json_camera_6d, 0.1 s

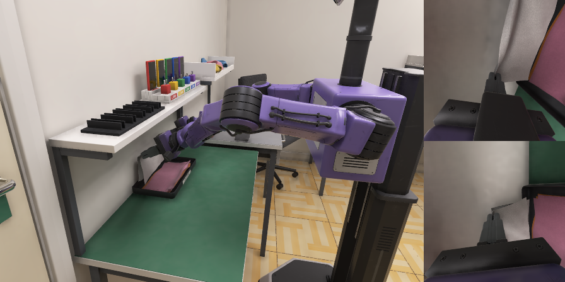R -201 -23 1154, -89 33 33, 41 88 23, 2. L -244 49 961, -88 33 33, 42 88 23, 2. Base. Camera 1254, 2 -94 -35
{"right": {"position": [-0.201, -0.023, 1.154], "rotation": [0.212, -0.340, 0.916, 0.414, 0.881, 0.231], "gripper": 0.002}, "left": {"position": [-0.244, 0.049, 0.961], "rotation": [0.212, -0.340, 0.916, 0.416, 0.880, 0.230], "gripper": 0.002}, "base": [0.000, 0.000, 0.000]}

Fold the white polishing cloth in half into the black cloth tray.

{"right": {"position": [-0.202, -0.020, 1.156], "rotation": [0.212, -0.340, 0.916, 0.413, 0.881, 0.231], "gripper": 0.000}, "left": {"position": [-0.245, 0.052, 0.963], "rotation": [0.213, -0.341, 0.916, 0.417, 0.879, 0.230], "gripper": 0.000}, "base": [0.000, 0.000, 0.000]}
